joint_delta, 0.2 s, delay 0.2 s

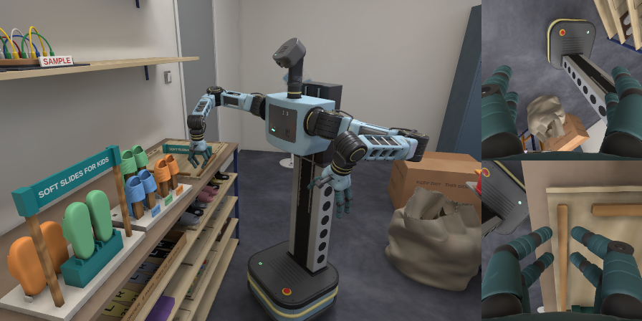R joints 109 63 -118 117 -87 79 -86, 411 -264 58, -4 -4 -100, 73 -68 0, 21, tips 18 -18 131, 19 18 131, -19 19 131, -19 -18 131. L joints 104 118 -95 123 -68 105 -78, 242 413 138, -13 -37 -92, 6 -93 36, 112, tips 19 66 131, 19 -66 131, -19 -66 131, -19 66 131. Torso joints 658. Base. Camera 895 975 594, -47 -80 -37, -86 51 -2

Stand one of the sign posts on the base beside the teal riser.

R487496495496487482498499t500500500i500500500m500500500r500500500 B500500500
